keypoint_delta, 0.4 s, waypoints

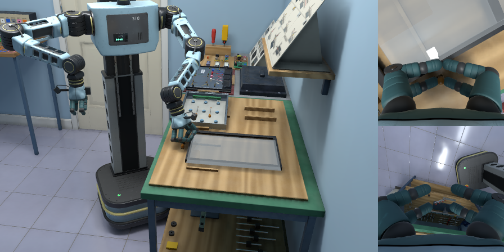R -449 667 1333, -1 100 0, -13 0 99, 28, tips 19 -22 109, 19 22 109, -19 23 109, -19 -23 109. L 11 757 1256, 33 91 -25, -60 0 -80, 0, tips 19 9 106, 19 -6 104, -19 -12 108, -19 12 108. Base. Camera 777, 1 47 88, 100 -2 0

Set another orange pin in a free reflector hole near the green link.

R500500500501500496500500505t500500500i500500500m500501501r500500500 L501475504498500497503501505t500500499i500500501m500506496r500494496 B500500500
